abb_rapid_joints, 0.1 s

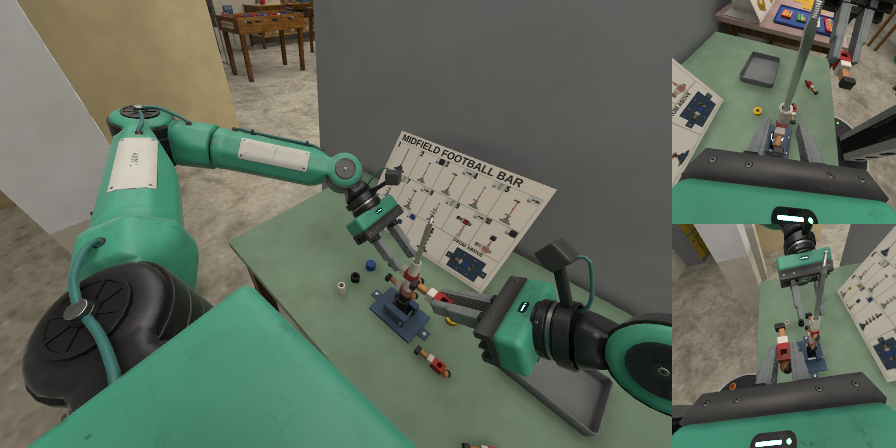R joints 134 20 -134 137 146 10 146, 375 66 251, 7 81 -58, 100 -8 1, 18. L joints 100 70 -110 124 134 -44 116, 451 175 196, -4 -80 -59, -100 4 1, 38. Torso joints 531. Base. Camera 116 56 606, 54 48 -69, 66 -75 0
T_ROB_R: MoveAbsJ [134.5,20.0,-133.6,136.7,146.2,10.5,146.1], vmax, fine, tool0;
T_ROB_R: g_MoveTo 17.6;
T_ROB_L: MoveAbsJ [99.8,70.3,-109.7,123.7,134.3,-44.0,116.1], vmax, fine, tool0;
T_ROB_L: g_MoveTo 37.7;
Set_torso [531.1];
Set_base [0.0,0.0,0.0];

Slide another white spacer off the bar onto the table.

T_ROB_R: MoveAbsJ [129.2,16.7,-138.9,138.1,144.4,18.7,141.9], vmax, fine, tool0;
T_ROB_R: g_MoveTo 13.6;
T_ROB_L: MoveAbsJ [99.2,67.6,-109.8,124.8,132.5,-40.6,119.0], vmax, fine, tool0;
Set_base [0.0,0.1,0.0];
